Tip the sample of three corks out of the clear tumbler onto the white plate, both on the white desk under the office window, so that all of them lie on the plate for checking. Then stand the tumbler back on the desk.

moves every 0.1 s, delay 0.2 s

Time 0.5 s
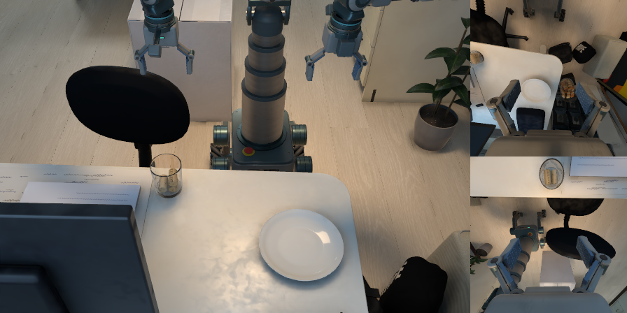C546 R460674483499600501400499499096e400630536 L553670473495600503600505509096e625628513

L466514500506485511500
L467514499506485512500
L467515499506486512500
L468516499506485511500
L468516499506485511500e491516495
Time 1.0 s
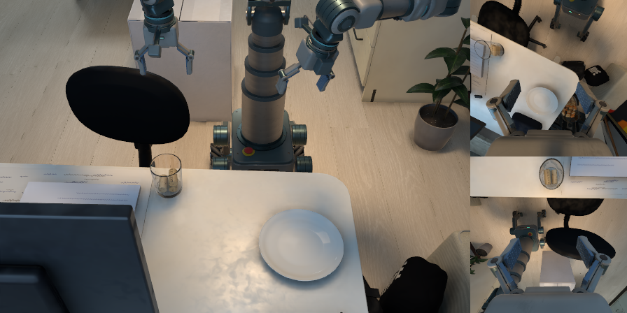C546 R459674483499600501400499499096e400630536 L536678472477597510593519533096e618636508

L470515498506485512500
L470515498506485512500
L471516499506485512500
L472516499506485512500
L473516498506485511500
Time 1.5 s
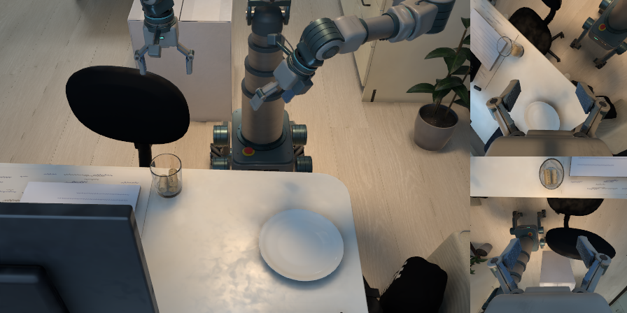C546 R459674483499600501400499499096e400630536 L517688471453587513573530561096e613645506

L473517498505485511500
L474517498505485512500
L476516498506485512500
L477516498506485511500
L477516498506485511500
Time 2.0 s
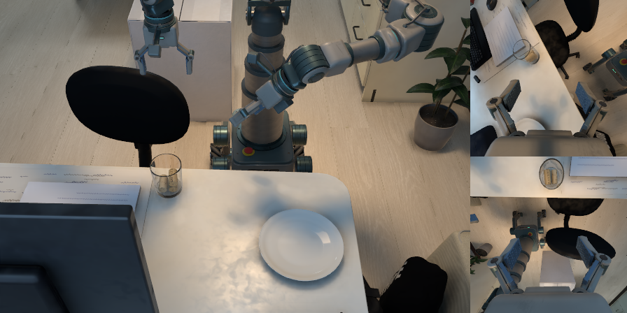C546 R459674483499600501400499499096e400630536 L502698470433574507546534582096e610656505

L478516498506485512500
L480516498505485512500
L482516498505485511500e493516502
L483515498506485511500
L483514497506485511500
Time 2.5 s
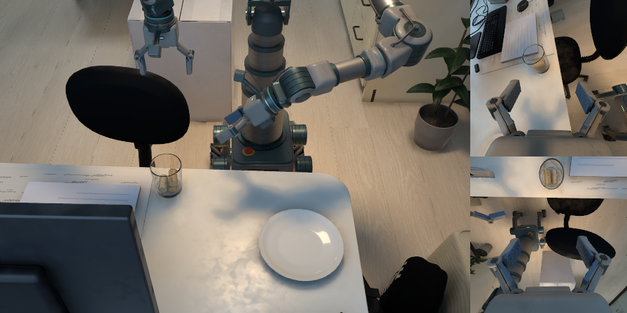C546 R459674483499600501400499499096e400630536 L489707468420559495515529594096e607667506

L485514496506485511500
L486514497506485511500
L487513498506485511500
L488512499506485511500
L491511498505485511500
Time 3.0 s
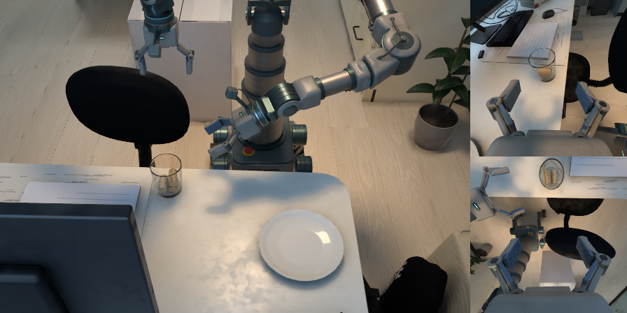C546 R459674483499600501400499499096e400630536 L480715466413544479484516597096e602675507

L494511497505486510500
L496508497504488508500
L497505498503491506500
L499503499502494503500
hold
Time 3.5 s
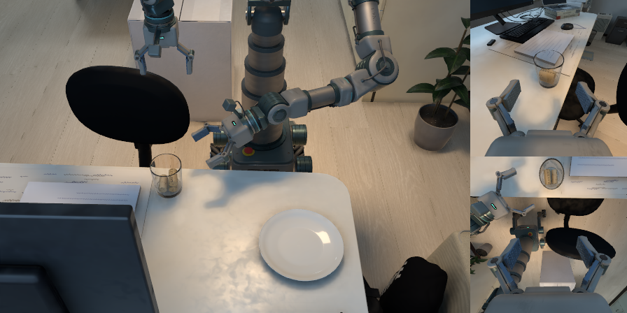C546 R459674483499600501400499499096e400630536 L475721465413532462460502592096e597699519

hold
hold
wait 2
L501498502
L501497503
hold
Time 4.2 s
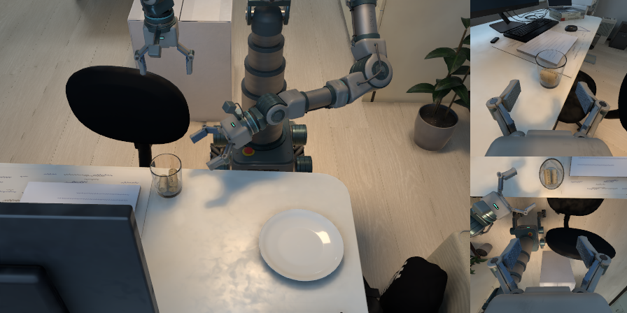C546 R459674483499600501400499499096e400630536 L475721464414531459457500590096e594704523

hold
L501498501
hold
L500499501
L492504499
L482511496
L473515491
L468515487
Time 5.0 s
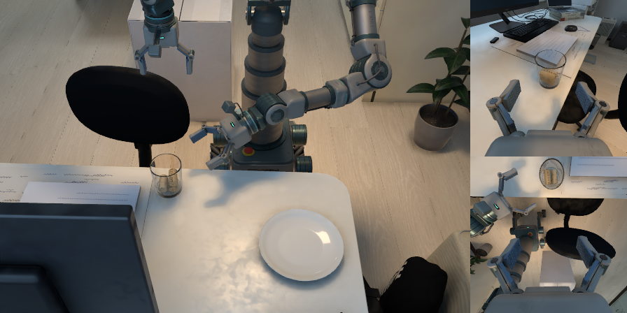C546 R460674483499600501400499499096e400630536 L474722464414531459457500590096e593704523

L470512487
L476508489
L483504492
L487503494
L490502496
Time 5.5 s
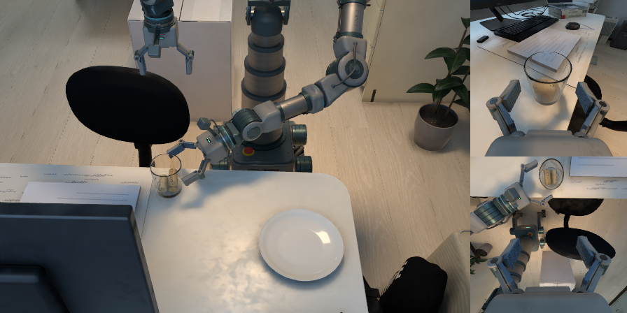C546 R459674483499600501400499499096e400630536 L458730458414531459457500590096e575700519

L492500497500500501500
hold
L500498501
hold
L501498502500500500470
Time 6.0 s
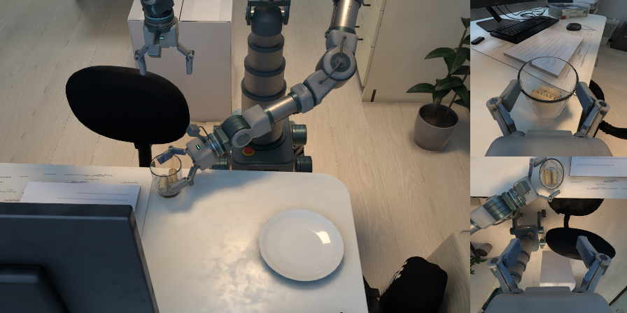C546 R459674483499600501400499499096e400630536 L453732455414530459457500590096e568694517

hold
hold
hold
hold
hold
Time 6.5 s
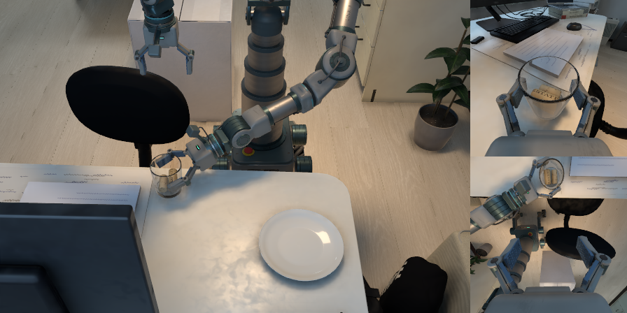C546 R459674483499600501400499499096e400630536 L453732455414531460457499590082e568693516

hold
hold
hold
L502497503
L502496504
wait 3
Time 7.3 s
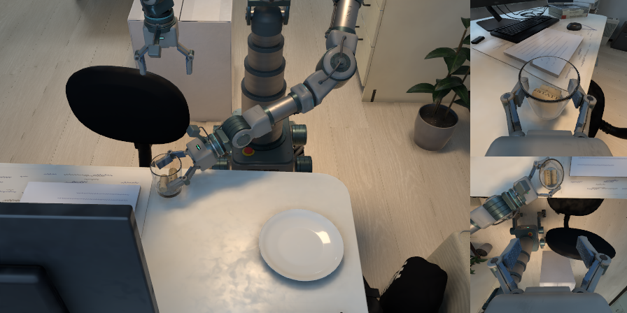C546 R459674483499600501400499499096e400630536 L453732455414531459457500590075e568694517

L501493502
L502489502
L505482501499500498500
L509477499498500495500e509495495
L517474494497500491500e514487489
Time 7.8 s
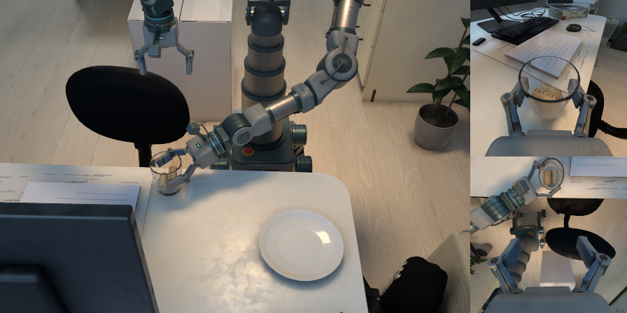C546 R459674483499600501400499499096e400630536 L453730455414531459457500590075e569694517

L526476489495500487500e518480485
L536479485494501484500
L543483480494501483500
L548488477495500484500
L550492476495500485500
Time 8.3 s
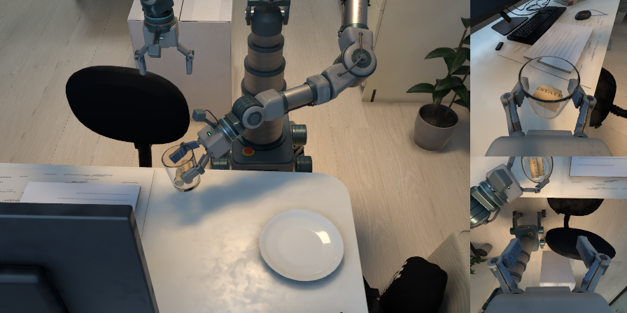C546 R459674483499600501400499499096e400630536 L466719449423545456459517590075e578688512

L551494476496500486500
L551496476496500487500
L552497476496500488500
L552499476496500488500e518481496
L551499476496500489500
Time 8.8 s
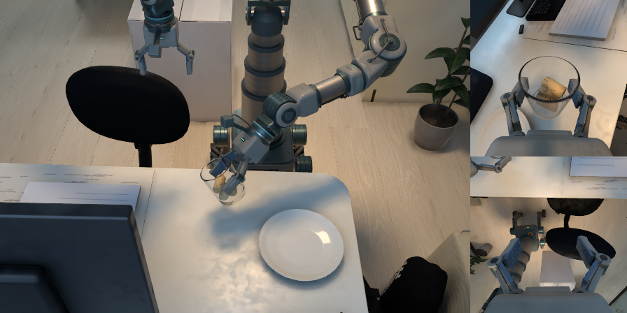C546 R459674483499600501400499499096e400630536 L492717435436560451466535587075e593675506

L550499476497500489500
L550500476497500489500
L550500476496500489500
L551501476496500489500
L551501476496500489500
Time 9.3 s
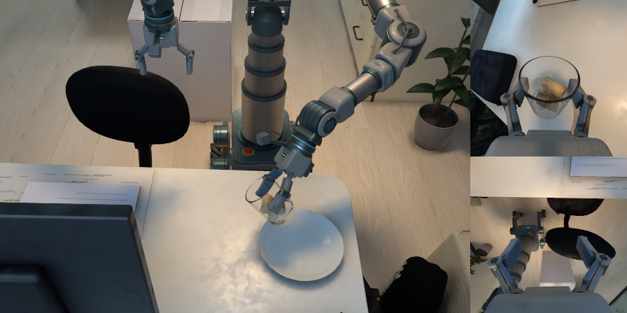C546 R460674483499600501400499499096e400630536 L519718420449568447474547585075e603667505

L550502477496500489500
L550502477496499488500
L547502478496499487500
L542502481495500487500
L533501486496500489500
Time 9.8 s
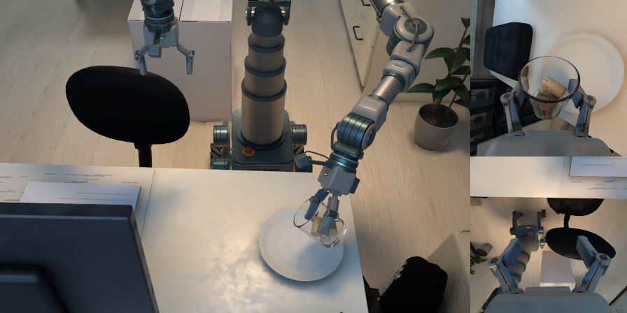C546 R460674483499600501400499499096e400630536 L545720406464573442485557581075e607665506

L523499491497499491500
L511498496
L503497500499500498500
hold
hold
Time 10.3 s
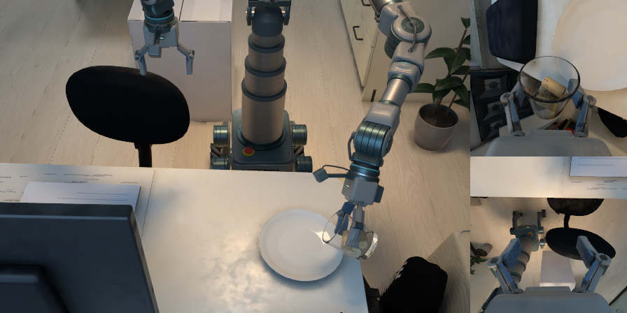C546 R460674483499600501400499499096e400630536 L558721399475574438494563577075e605664505

hold
hold
L500498502
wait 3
L500500503498500495500
L499504503496500490500
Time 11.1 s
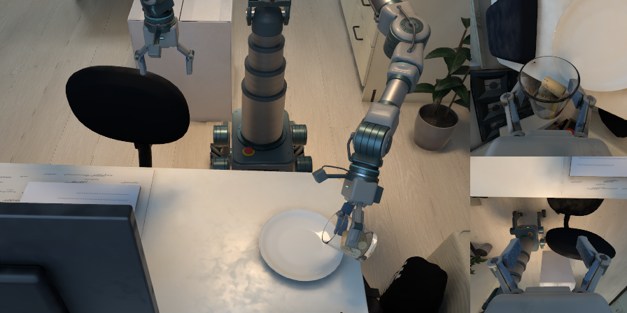C546 R459674483499600501400499499096e400630536 L557721398475574438494563577075e604664505

L498506503495500486500
L498507503495500485500
L498506504495500485500
L498505504495500486500
L499503503496500488500
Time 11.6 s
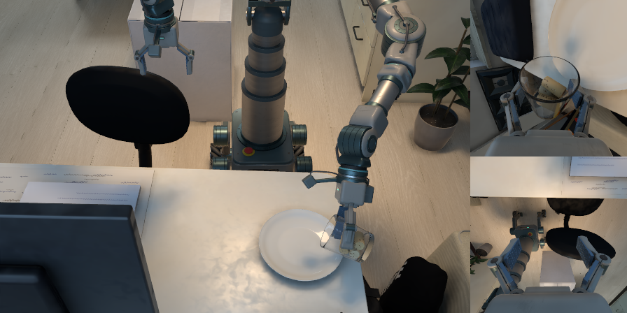C546 R459674483499600501400499499096e400630536 L556725399489573433506568573075e601663504

L498503503497500490500
L499503503497500490500
L498502503497500491500
L498500503497500492500
L499499503497500492500
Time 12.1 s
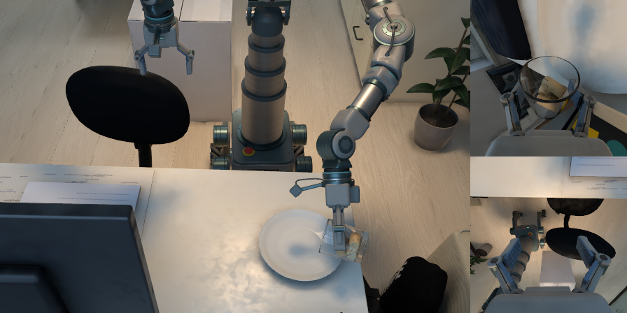C546 R459674483499600501400499499096e400630536 L555728399504568427522570568075e595664503

L498499503497500491500
L499499503497500491500
L498498503497500491500
L498498503497500492500
L498498503497500492500
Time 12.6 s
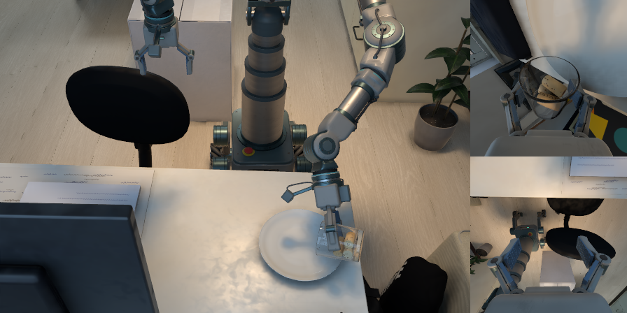C546 R459674483499600501400499499096e400630536 L554729400513563424532570564075e590665503

L498498503497500492500
L500497503497499491500
L501496502497500491500
L502495501497500491500
L504495501497500492500
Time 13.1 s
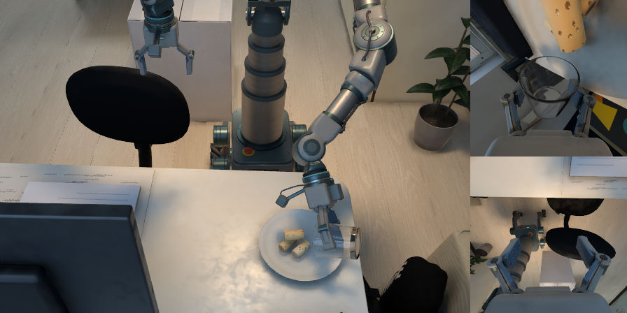C546 R459674483499600501400499499096e400630536 L552729400524555420543568560075e585666503

L503495502497500492500
L502495502498500493500
L501496502499500496500
hold
hold
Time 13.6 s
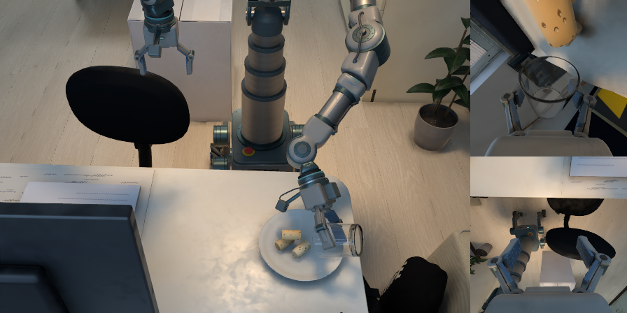C546 R459674483499600501400499499096e400630536 L553728400531547417553563556075e581667503

hold
hold
hold
L502497502
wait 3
L495490501
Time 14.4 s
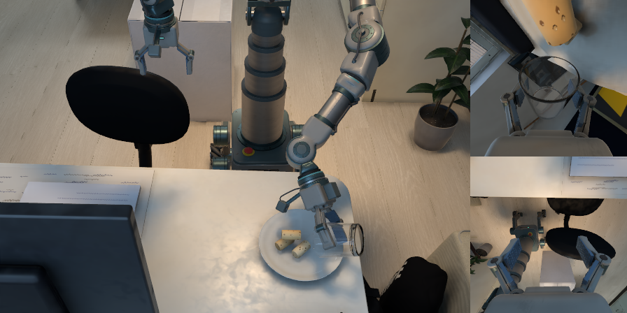C546 R459674483499600501400499499096e400630536 L554728400532546417554563556075e581667503

L490484500
L484486500
L480492500
L479497501499500499500
L481499504
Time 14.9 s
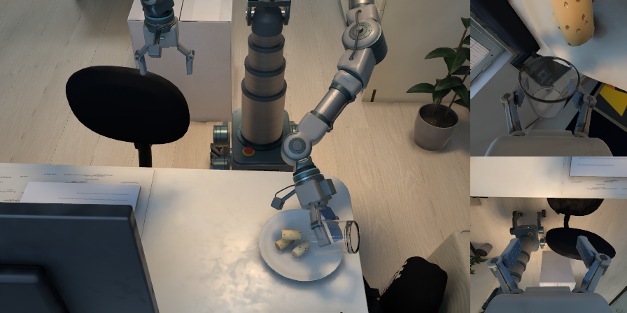C546 R460674483499600501400499499096e400630536 L549724399532547417554563556075e578666503

L487499507
L493497509
L496496510
L495497510
L495497510
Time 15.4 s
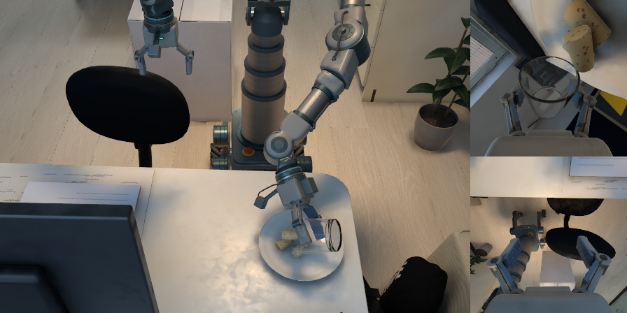C546 R459674483499600501400499499096e400630536 L540724401532546417554563556075e570667504

L495498510
L496497509
L495497509
L495497509
L495497509
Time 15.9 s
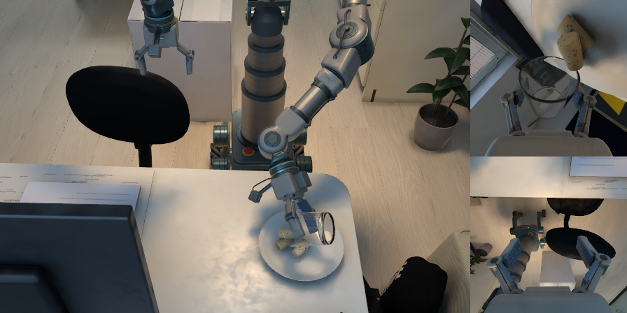C546 R459674483499600501400499499096e400630536 L537724405532546417554563556075e572666504

L495497510
L495495509
L496491507
L498486504
L500489503
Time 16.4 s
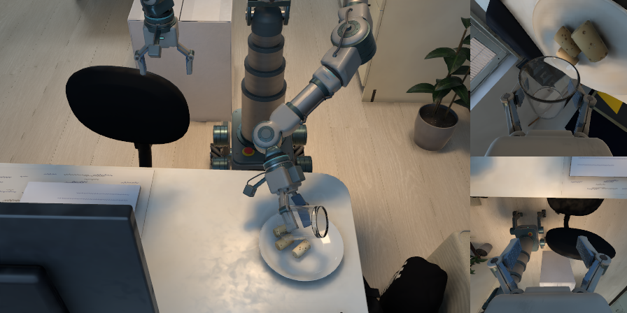C546 R459674483499600501400499499096e400630536 L534724409532546417554563556075e572665503

L501494502
hold
hold
L500496502501500504500
L498493504502500508500e504494498
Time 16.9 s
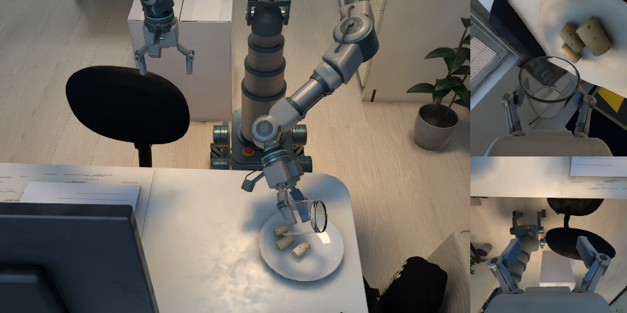C546 R459674483499600501400499499096e400630536 L533720410532546417554563556075e573663503

L496492505504500511500e507492498
L493493506505500513500e507494498
L490493507505500516500
L487493508505500517500
L484493510505500518500
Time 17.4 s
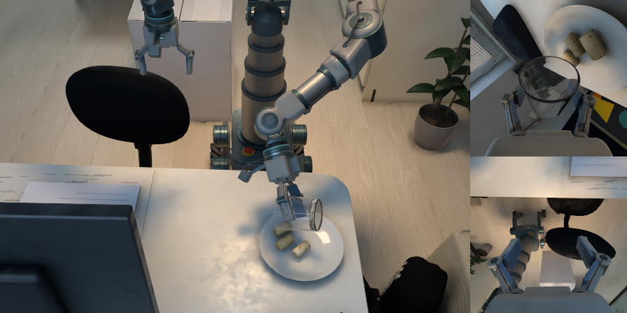C546 R459674483499600501400499499096e400630536 L531719412525555420544567560075e578659502

L482494511505500518500
L480495513506500518500
L478495514506500518500
L476495515506500518500
L474496515505500518500
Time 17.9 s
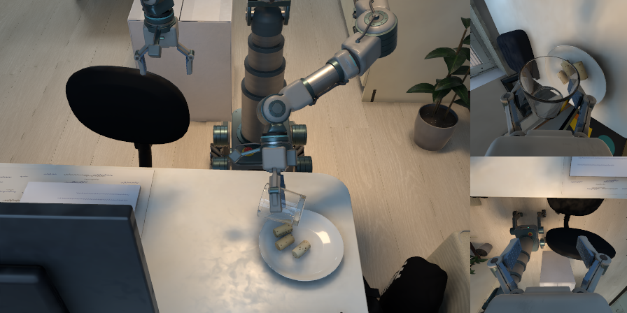C546 R459674483499600501400499499096e400630536 L522717417504568427521571568075e584658501

L473497516505500518500
L472497517506500517500
L470497518506500517500
L468497519505501518500
L469499519505500518500
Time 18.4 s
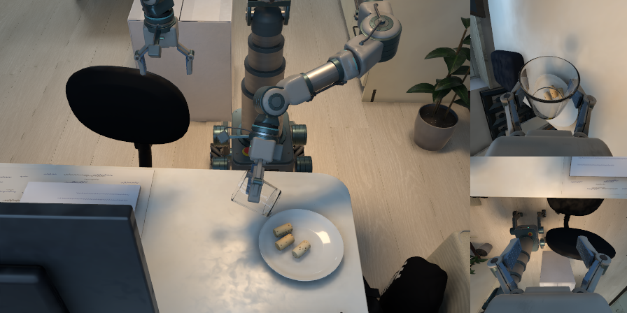C546 R459674483499600501400499499096e400630536 L506716426478574437496564577075e586661502

L469499519505500518500
L467500519505500518500
L467500519505500518500
L467501520506500518500
L468501519506500518500
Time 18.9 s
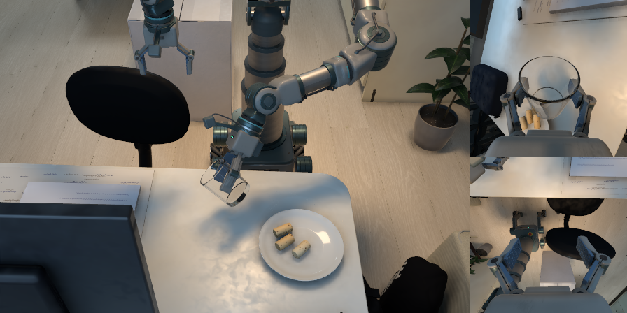C546 R459674483499600501400499499096e400630536 L488717435454570445477550583075e585669503

L469502518505500518500
L470503518505500518500
L472504518505500518500
L473504517505500518500
L475506517505500518500
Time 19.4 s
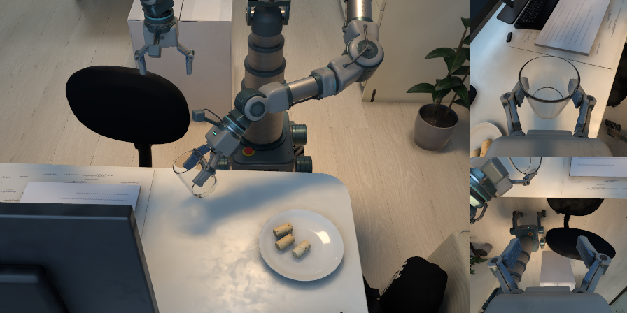C546 R459674483499600501400499499096e400630536 L472719444434558452464532588075e580680507

L477506515506500518500
L480506513505500517500
L484506511504500515500
L488507510503500511500
L490508508502500507500
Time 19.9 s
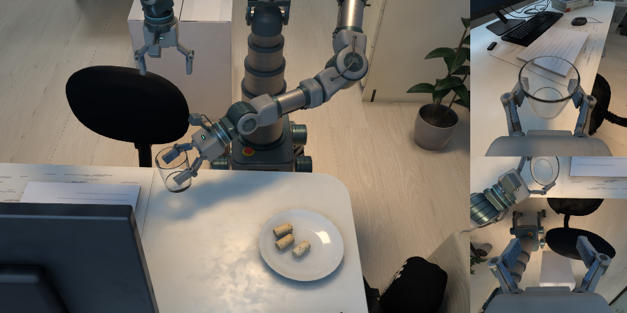C546 R459674483499600501400499499096e400630536 L458723452417537458457507590075e574692514

L492509507501500503500
L495510505
L499509504
L501505503
L501503503
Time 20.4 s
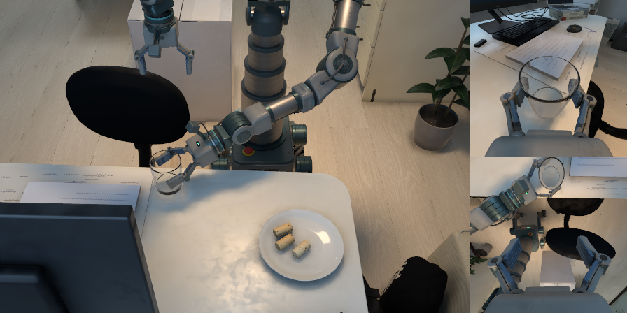C546 R459674483499600501400499499096e400630536 L453729455414531459457500590075e569695517

L501503503
hold
hold
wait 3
L501498503
hold
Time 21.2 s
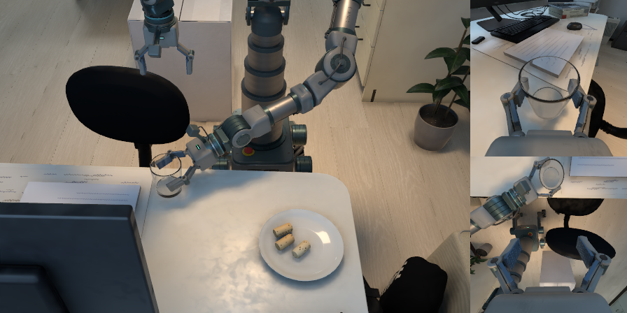C546 R459674483499600501400499499096e400630536 L453732455414531459457500590075e568695517

L501498503500500500500
hold
hold
L501499502500500500521
hold
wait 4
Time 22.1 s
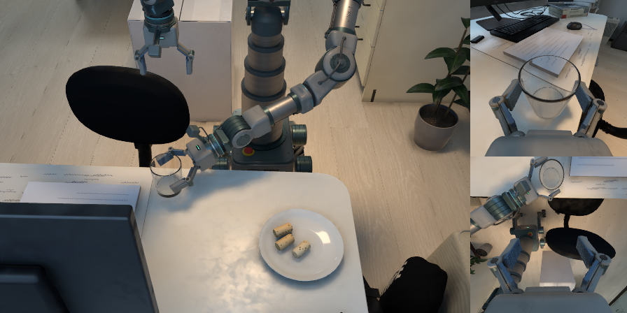C546 R459674483499600501400499499096e400630536 L453732455414531459457500590096e568695517

L504496504
L509494507
L516491510
L522487513e526513506
L527482515
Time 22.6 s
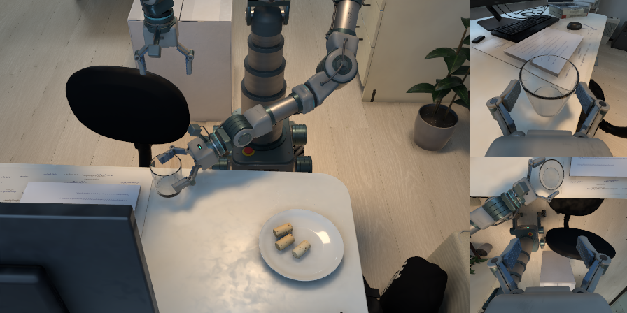C546 R459674483499600501400499499096e400630536 L454732456414531459457500590096e570697518

L531476517
L532472518
L529469516
L522469513
L516472509
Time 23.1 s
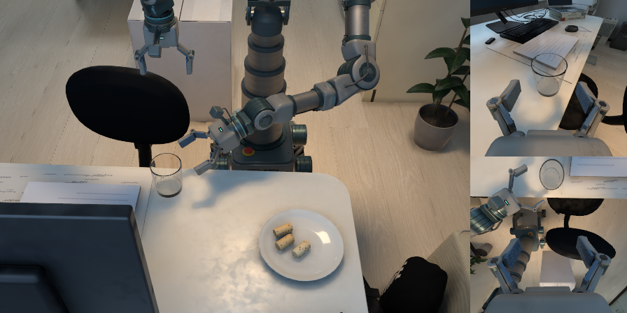C546 R460674483499600501400499499096e400630536 L469722463414531459457500590096e588705523

L510481506
L504490504
hold
hold
hold
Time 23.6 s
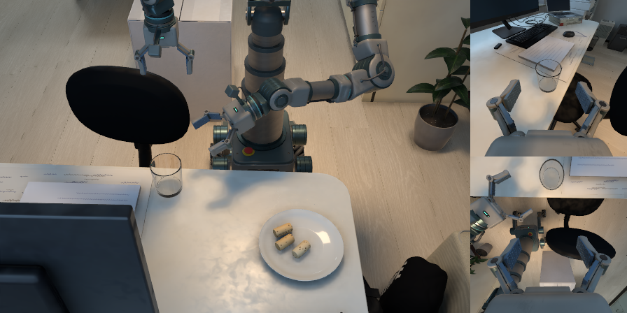C546 R460674483499600501400499499096e400630536 L477711467414531459457499590096e596705524

hold
hold
L500498499
hold
hold
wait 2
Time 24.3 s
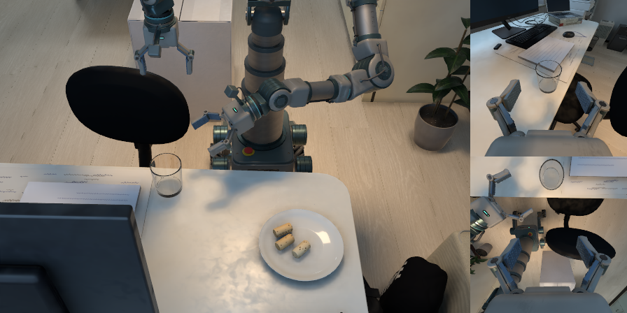C546 R459674483499600501400499499096e400630536 L476711466414531459457499590096e596704524

hold
hold
hold
hold
hold
